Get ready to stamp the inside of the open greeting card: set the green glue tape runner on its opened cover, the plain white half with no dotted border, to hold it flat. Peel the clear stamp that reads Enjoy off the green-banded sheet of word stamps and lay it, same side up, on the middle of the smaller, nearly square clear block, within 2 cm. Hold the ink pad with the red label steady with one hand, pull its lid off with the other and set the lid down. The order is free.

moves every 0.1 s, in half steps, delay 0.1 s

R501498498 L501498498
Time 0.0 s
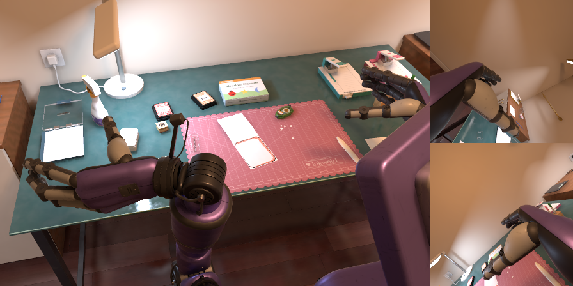C543 R612671491413512547546486588168t526482716i537682718m507683719r478684713l451681680e737758424 L416652414433508574574491567168t526518716i537318718m507317719r478316713l451319680e483762388

Li499500500m500503500
Li496500500m500534497r500518502l500504502
Li493500499m501576474r501572489l503539511
Li492500499m503591433r503601448l510593492
Li494499499m503562427r504582408l513603442
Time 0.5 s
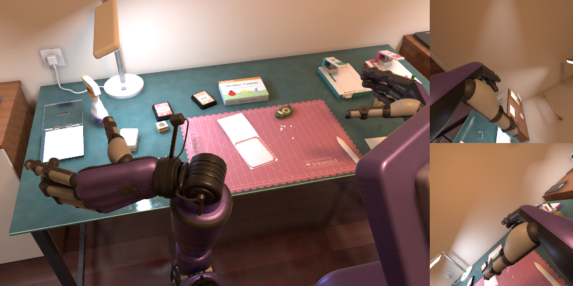C543 R612671491413513547546486588168t526482716i537682718m507683719r478684713l451681680e738758424 L416652414434508574574491567142t526519716i531318718m508382701r478373707l453350690e483762388

Lm503524452r504535428l508560421
Li499500500l502513442
Lm500501490l500499480
Lm500500492r500500496l501500496
Lr500500496l501499497
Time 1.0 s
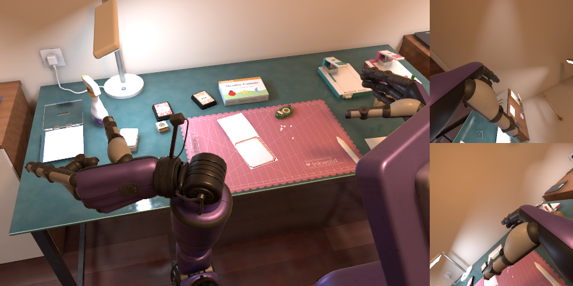C543 R612671491413513547546486588168t526482716i537682718m507683719r478684713l451681680e738758424 L416652414433508574574491567122t526519716i526317717m511424633r483431622l463434609e483762388

Ri498500500m500491500r500499500 Lr500500496l501499497
Ri495500500m500450492r500469501l501490505 Lr500499497
Ri492500499m502408456r501417481l505446510 Ll500499498
Ri492500499m503416426r504395429l512398479 Lr500499498
Ri496501500m501455427r503432414l511406429
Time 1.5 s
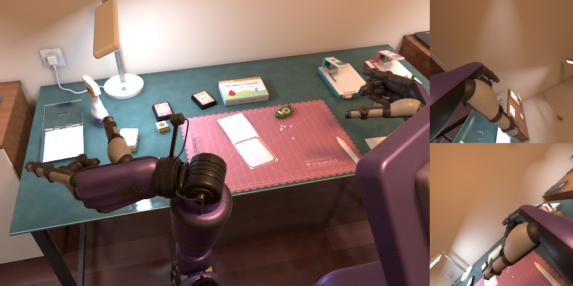C543 R612671491413513547545487588134t526482716i530681718m509602689r479614701l455638691e738758424 L416652414433508574574491567122t526519716i526317717m511424630r483430617l463432605e483762388

Ri497501500m501487461r502478434l504454420
Rm501498486r501499474l502496454
Rm501499496r501500491l500503486
Rm501500498r501500497l501501496
Rr500500498
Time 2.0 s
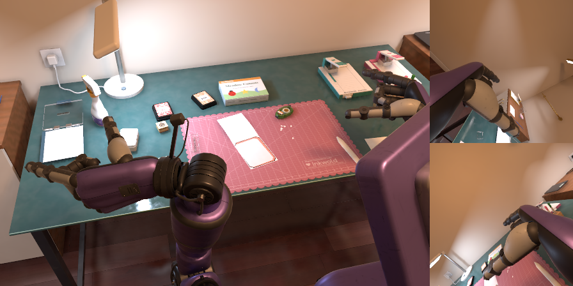C543 R612671491413513547546487588122t526481716i526682717m511576631r482570617l462568607e737758424 L416652414433508574574491567122t526519716i526317717m511424630r483430616l463432604e483762387

hold
hold
R488502504499496497500t500502501i500494502 L504508512496508502500t500498501i500507502
R477508511500494493500t500510501i500483502 L510520530491518504500t500490501i500517502
R465514519499492490500t500514502i500482502 L511530544486526503500t500486502i500517502
R460514523497490489500t500513501i500488500 L513534552485530505500t500487501i500512500e503546457
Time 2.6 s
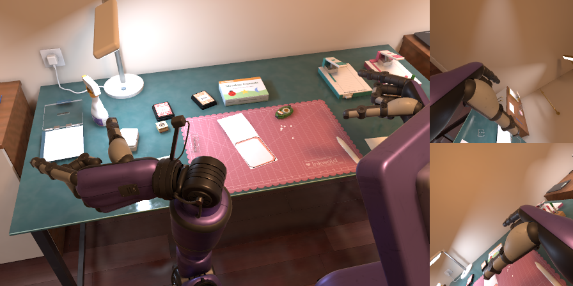C543 R609672492412515545543486589115t526484717i527673719m511576630r482570616l463568605e737757425 L417654418438510578578494562114t526516717i527327719m511424630r483430616l463432604e484764386

R453516527497486486500i500489500 L516534554484530507500i500511500e499546452
R445520532496484484500i500489500 L515538556484530507500i500511500e499544455
R442520533496484484500i500496500 L517536557482532506500t500495499i500511500e499538460
R440522534496484484500t500504498i500496500 L514536558482532506500t500489500i500504500e477532453
R439522535496486484500t500510500i500497500 L514534558484532507500t500489500i500504500e471528452
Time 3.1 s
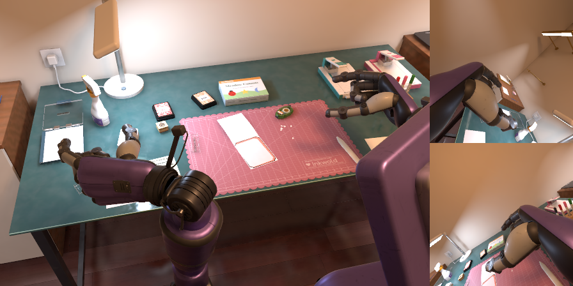C543 R595679500410529533529484594091t526498718i527653720m511576630r482570616l463568605e735750431 L423665435462521590592507537089t527501718i527348720m511424630r483430616l463432604e482772377

R439524535497486482500t500512500 L514536558482532506500t500490500e480524460
R438524537497484482500t500501500 L513536559482532506500t500501500i500501500e489520468
R439520535498484485500t500505500i500492500m500500497r500501498l501500498 L514534558482532506500t500495500i500508500m500500498r500499497l500500498e489516472
R439524535496486484500t500503500i500499500m500500499r500501500l501500499 L516536559484532507500t500498500i500501500m500499500r500499500l501500500e488512474
R438524537496488484500t500504500m500500501 L514536562484532507500t500497500m500500501e487510478
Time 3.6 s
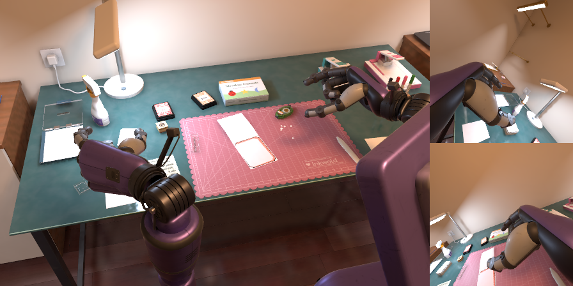C543 R578687509412545516510484598079t527508718i527648720m511576629r482570615l463568604e729739440 L428676452488535593599516506075t527490718i527354720m511424629r483430615l463431604e475775369

R436522536498486485500i500501500r500500501 L514534562485532505500i500498500m500500501r500500501e471504475
R436522536499486483500t500503500i500501500 L514532562485532505500t500497500i500499500e461498472
R438522537499488483500 L514534562484532507500e468496480
R436520536498488485500 L514536562484532507500e477494491
R436524536498488485500 L515536563485532505500e480490497
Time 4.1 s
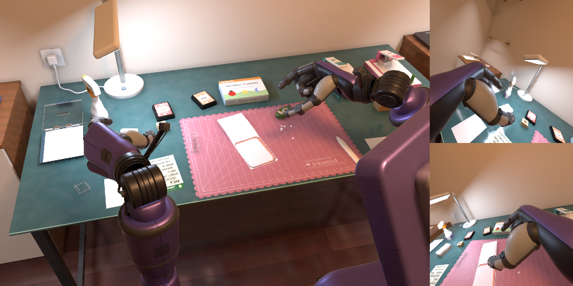C543 R561695519420560500492488599073t527513718i527649720m511576630r483570616l463568604e716726449 L434687470514550586594520473070t527485718i527353720m511424630r483429616l463432604e465773365

R435524538499488486500 L516534566485532505500
R437522534500490484500 L514532565487530506500
R441520532499492486500 L516534566487530506500
R446518528501494487500 L515534568488530504500
R451516526502496489500 L515534568486528503500
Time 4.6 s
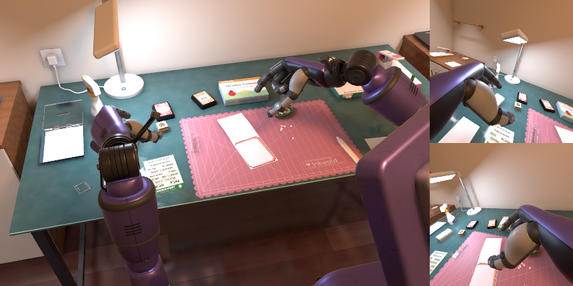C543 R544703528432572485474496597073t527514718i527649720m511576630r483570616l463568604e697713455 L440698487535564568580518443070t527485718i527353720m511424630r483429616l463432604e458766367

R459514522502496492500 L518534567487528506500
R462512519502498492500 L517532569487528506500
R469510516502498492500 L516534570487528506500
R474506512503498495500 L516534570489528507500
R485504505504502498500 L513532571489526507500
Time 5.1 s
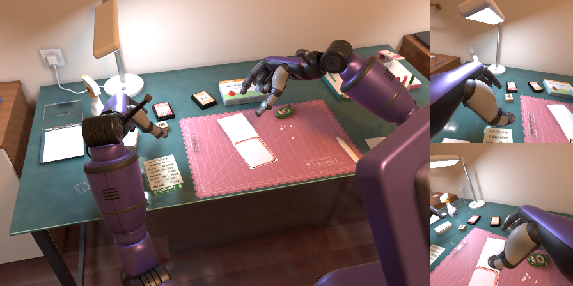C543 R533708534441578478466501594073t527514718i527649720m511576630r483570616l463568604e681704456 L446709504549576542557509418070t527485718i527353720m511424630r483429616l463432604e452753376

L509530573490524505500
L505530576491520506500
L501532578496514507500
L497534585501502505500
L490536590
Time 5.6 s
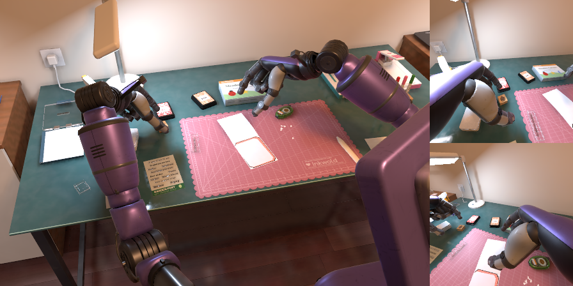C543 R531709535442579480467499594073t527514718i527649720m511576630r483570616l463568604e679704456 L448718523555582515531497405070t527485718i527353720m511424630r483429616l463432604e451731390

L486532585
L482526576
L482520564
L484516553
L487514541
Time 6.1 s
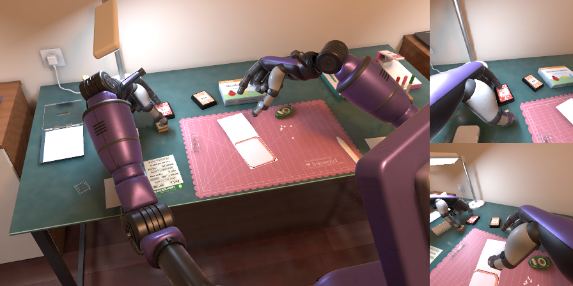C543 R531709535441579480467499594073t527514718i527649720m511576630r483570616l463568604e679704456 L445727545556582514529496405070t527485718i527353720m511424630r483429616l463432604e456715400

L490510531
L494506517506492506500t499498500
Lt497497500
Lt496497500
Lt495499499
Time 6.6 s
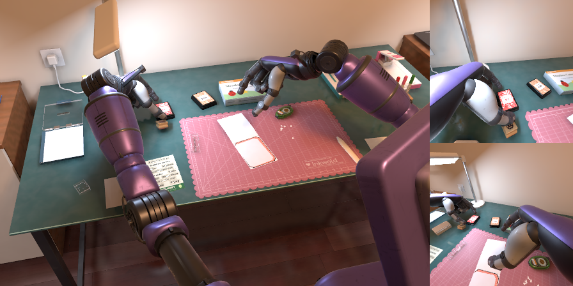C543 R532709535442579480467500594073t527514718i527649720m511576630r483570616l463568604e679704456 L442728553554582516532497405069t529484718i527353720m511424630r483429616l463432604e458708403

hold
Lt495503499
R502494497 Lt495505500
Lt495507500
R500494496 Lt496508500
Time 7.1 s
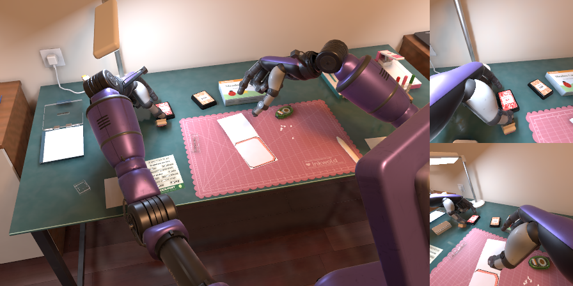C543 R532709535442579479467500594073t527514718i527649720m511576630r483570616l463568604e679704456 L442729553553583518534499406064t527479717i527353720m511424630r483429616l463432604e458711402

Lt496509500
hold
R501498498 Lt497509500
Lt497509500
Lt497509500
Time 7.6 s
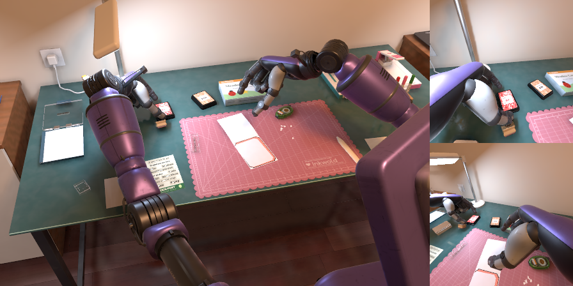C543 R532709535442579480467500594073t527514718i527649720m511576630r483570616l463568604e679703456 L442728553553583518534499406066t526481717i527353720m511424630r483429616l463432604e458710402

hold
hold
Lt495500501
Lt496495501
Lt496493501
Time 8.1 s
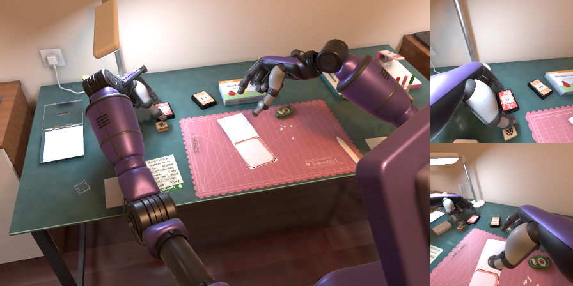C543 R532709535442579480467500594073t527514718i527649720m511576630r483570616l463568604e679703456 L442728552554583517534498406079t527493718i527353720m511424630r483429616l463432604e458709402

Lt496491500
Lt496490500
Lt495490499
Lt495492499
Lt495497499
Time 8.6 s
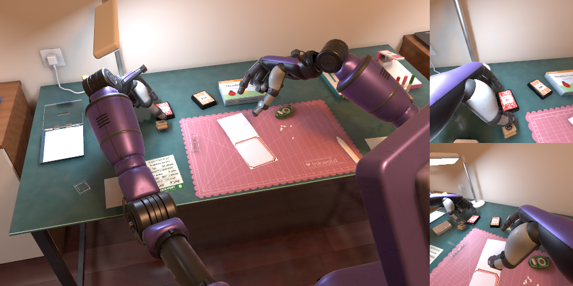C543 R532709535442579480467500594073t527514718i527649720m511576630r483570616l463568604e679703456 L442728553554583517534498406068t527482718i527353720m511424630r483429616l463432604e458709402

Lt496502500
Lt498504500
Lt500504500
Lt502504500
Lt503504500
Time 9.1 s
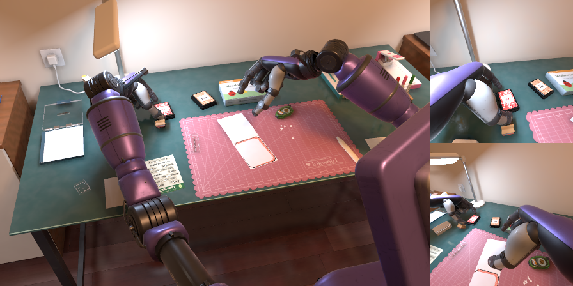C543 R532709535442579480467500594073t527514718i527649720m511576630r483570616l463568604e679703456 L442729553553583519534500406066t523481717i527353720m511424630r483429616l463432604e458712402

hold
Lt502501500
hold
hold
hold
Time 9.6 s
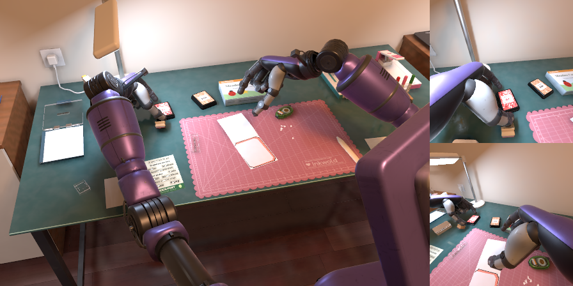C543 R532709535442579480467500594073t527514718i527649720m511576630r483570616l463568604e679703456 L442730553553583519534500406069t526484717i527353720m511424630r483429616l463432604e458712402

hold
hold
hold
hold
L499500497
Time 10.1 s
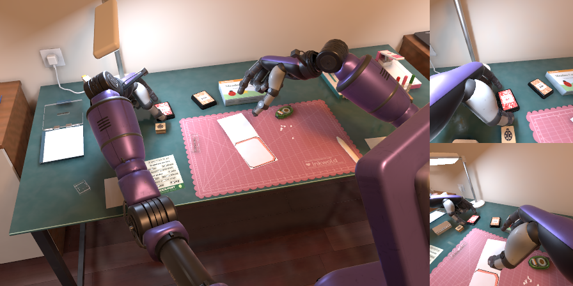C543 R532709535442579480467500594073t527514718i527649720m511576630r483570616l463568604e679703456 L442730553553583519534500406069t526484717i527353720m511424630r483429616l463432604e458712402

L499504497
L499506497
L498506496
L497504498
L497504498
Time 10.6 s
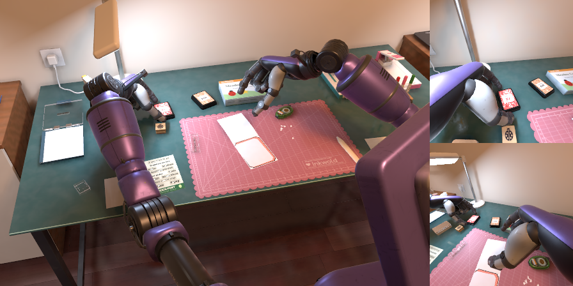C543 R532709535442579480467500594073t527514718i527649720m511576630r483570616l463568604e679703456 L442731553553583518534500406069t526484717i527353720m511424630r483429616l463432604e458712401

L499504497
L499506497
L499506497
L502506497
L502504497
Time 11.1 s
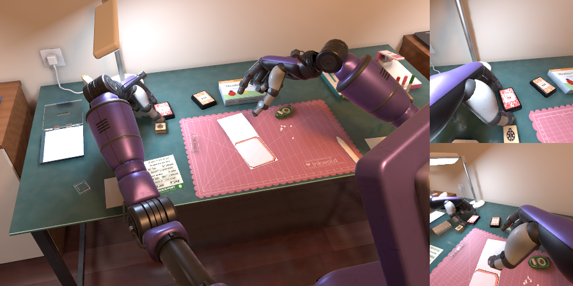C543 R532709535442579480467500594073t527514718i527649720m511576630r483570616l463568604e679703456 L441733553553583519534500406069t526484717i527353720m511424630r483429616l463432604e457712401

L502504497
L500506496
L500508496i499499500
L502498497
Lt498500501
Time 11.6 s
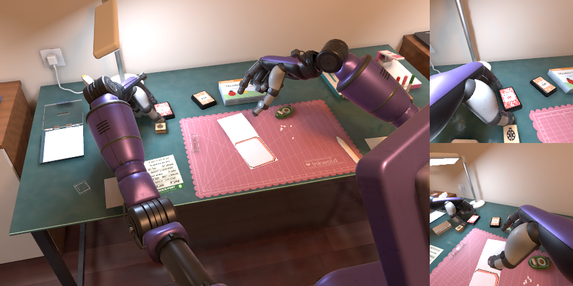C543 R532709535442579480467500594073t527514718i527649720m511576630r483570616l463568604e679703456 L441734553553583519534500406069t527484717i527353720m511424630r483429616l463432604e458713401

hold
Lt499500500
hold
hold
Lt499495500i500504500
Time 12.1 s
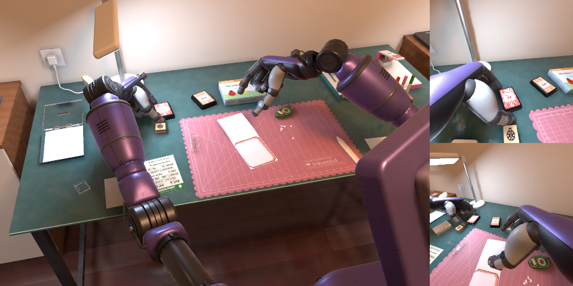C543 R532709535442579480467500594073t527514718i527649720m511576630r483570616l463568604e679703456 L441734553553583519534500406070t526484718i526352720m511424630r483429616l463432604e458713401

Lt500495500
hold
Lt499496500i500504500
Lt499496500i500504500
Li500505500
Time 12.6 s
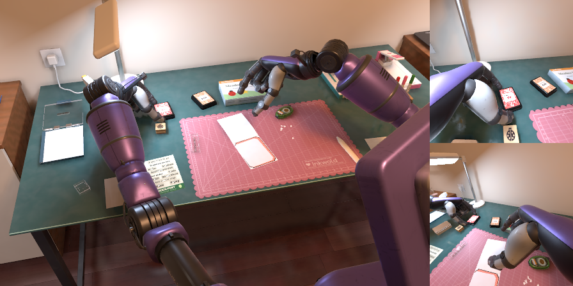C543 R532709535442579480467500594073t527514718i527649720m511576630r483570616l463568604e679703456 L441734553553583519534500406064t527480718i526355720m511424630r483429616l463432604e458713401

Lt499500500i500501500
Lt500494499i501507499m500500497r500500497l500500498
Lt500487499i501513499m500501494r500500495l500500495
Lt500484499i501515499r500500495l501499495
Lm500500494r500500495l501499496
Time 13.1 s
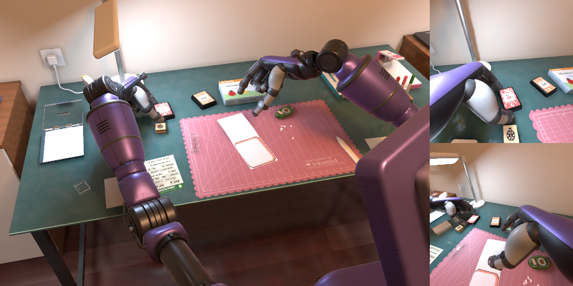C543 R532709535442579480467500594073t527514718i527649720m511576630r483570616l463568604e679703456 L441734553553583519534500406060t527478717i527359719m511424627r483430613l463431602e458713401

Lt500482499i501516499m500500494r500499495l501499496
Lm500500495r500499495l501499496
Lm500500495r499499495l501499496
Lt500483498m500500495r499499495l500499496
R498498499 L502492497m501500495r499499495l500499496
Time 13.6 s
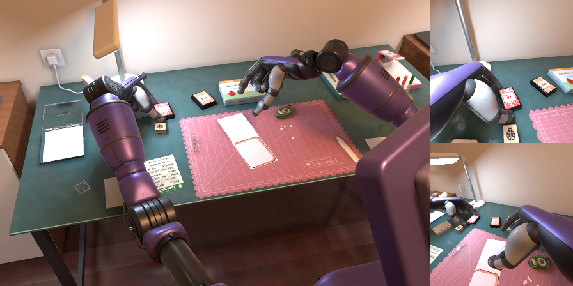C543 R532709535442579480467500594073t527514718i527649720m511576630r483570616l463568604e679703456 L441734553553583519534500406059t527477718i527360719m511424618r483429605l463429594e458713401

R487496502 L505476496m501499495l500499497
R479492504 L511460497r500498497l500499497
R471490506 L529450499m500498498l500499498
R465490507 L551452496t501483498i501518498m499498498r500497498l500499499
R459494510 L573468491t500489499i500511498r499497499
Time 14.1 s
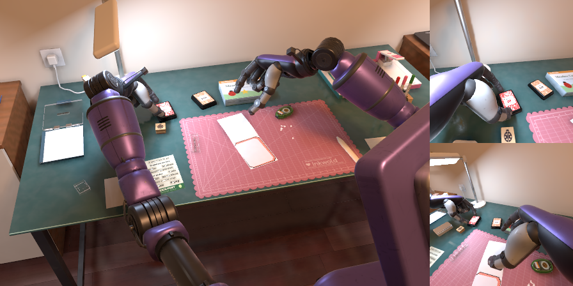C543 R527708536442579478466500594073t527514718i527649720m511576630r483570616l463568604e674701455 L443727553553583520534500406039t527463716i527373719m512423611r483427599l462427589e458712402

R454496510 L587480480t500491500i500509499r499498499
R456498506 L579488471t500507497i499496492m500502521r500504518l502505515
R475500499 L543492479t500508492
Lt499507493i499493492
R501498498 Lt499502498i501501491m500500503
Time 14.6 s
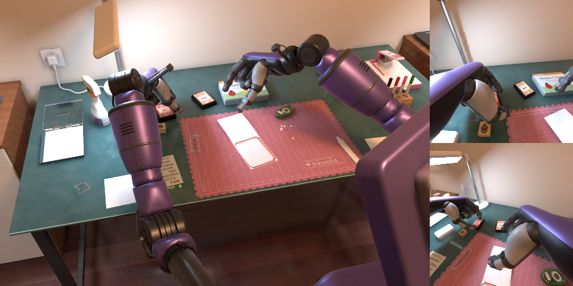C543 R518708539443579477464502593073t527514718i527649720m511576630r483570616l463568604e662696453 L461722549550583522537503407030t527458714i527380712m511424622r483429609l462431598e463726400

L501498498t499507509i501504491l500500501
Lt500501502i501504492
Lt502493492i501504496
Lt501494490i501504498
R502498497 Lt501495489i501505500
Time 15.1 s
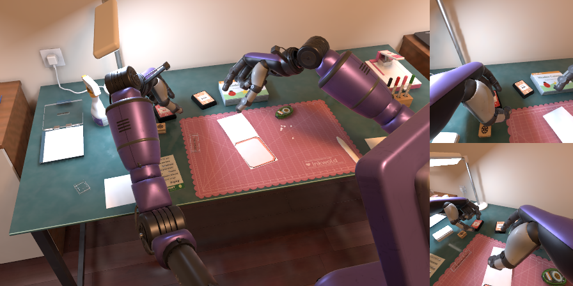C543 R517708539442579480467500594073t527514718i527649720m511576630r483570616l463568604e664697454 L461722549553583519534500406032t527461710i529381698m511424630r483429616l462432604e463722401

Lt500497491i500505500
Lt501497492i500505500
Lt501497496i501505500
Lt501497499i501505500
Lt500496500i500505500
